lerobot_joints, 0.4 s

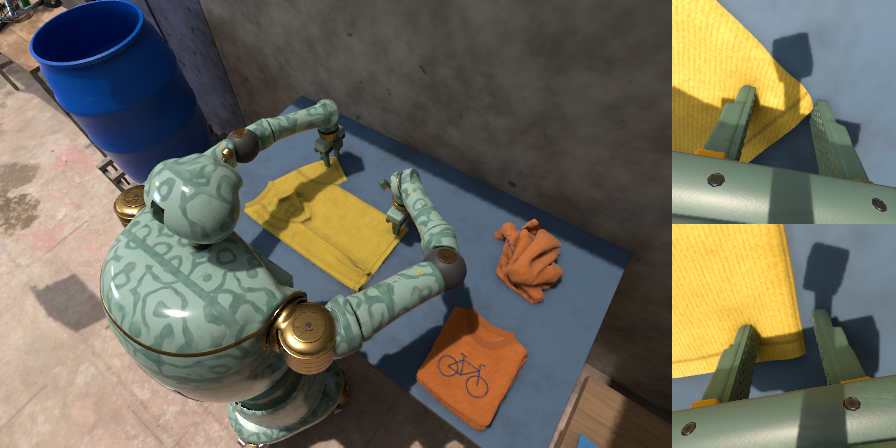R joints 90 29 -97 79 -124 92 -65, 562 -168 14, -1 0 -100, 100 -1 -1, 44. L joints 88 8 -90 29 114 -95 -41, 664 178 14, -1 0 -100, 100 -1 -1, 44. Torso joints 268. Base. Camera 6 -427 1020, 38 36 -85, 60 -80 -8
{"right_j1.pos": 90.1, "right_j2.pos": 29.1, "right_j3.pos": -96.6, "right_j4.pos": 79.1, "right_j5.pos": -124.1, "right_j6.pos": 92.3, "right_j7.pos": -65.4, "right_grip.pos": 40, "left_j1.pos": 88.4, "left_j2.pos": 7.6, "left_j3.pos": -89.6, "left_j4.pos": 28.6, "left_j5.pos": 113.9, "left_j6.pos": -94.7, "left_j7.pos": -40.8, "left_grip.pos": 40, "t1.pos": 267.7, "forward.pos": 0.0, "left.pos": 0.0, "turn_left.pos": 0.0}

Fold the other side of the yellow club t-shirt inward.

{"right_j1.pos": 89.8, "right_j2.pos": 29.8, "right_j3.pos": -96.7, "right_j4.pos": 80.7, "right_j5.pos": -124.4, "right_j6.pos": 92.1, "right_j7.pos": -64.4, "right_grip.pos": 24, "left_j1.pos": 88.1, "left_j2.pos": 10.0, "left_j3.pos": -89.8, "left_j4.pos": 33.6, "left_j5.pos": 113.7, "left_j6.pos": -94.6, "left_j7.pos": -38.3, "left_grip.pos": 24, "t1.pos": 267.0, "forward.pos": 0.1, "left.pos": 0.0, "turn_left.pos": 0.0}
